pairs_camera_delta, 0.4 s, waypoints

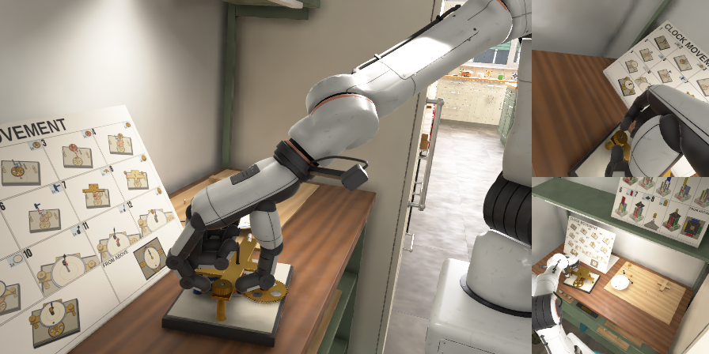R -60 158 610, -13 95 28, -97 -7 -21, 16, tips 24 41 155, 24 93 157, 9 62 105, -14 57 94, -30 55 84. Camera 390, 7 -96 -29

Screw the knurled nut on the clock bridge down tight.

position x=-2 y=-1 z=-1 rotation rx=+1.5 ry=-25.5 rz=-7.2 thumb thumb_x=-1 thumb_y=-1 thumb_z=+0 index index_x=+0 index_y=+0 index_z=+0 middle middle_x=+0 middle_y=+0 middle_z=+0 ring ring_x=+0 ring_y=+0 ring_z=+0 little little_x=+0 little_y=+0 little_z=+0
